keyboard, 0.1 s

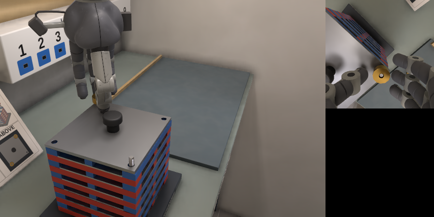R -113 262 493, 0 100 0, -36 0 93, 39, tips 0 -32 176, 30 30 178, 0 30 178, -30 30 178. Base. Camera 462, 2 51 86, 100 -4 0

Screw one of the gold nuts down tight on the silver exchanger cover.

> q11
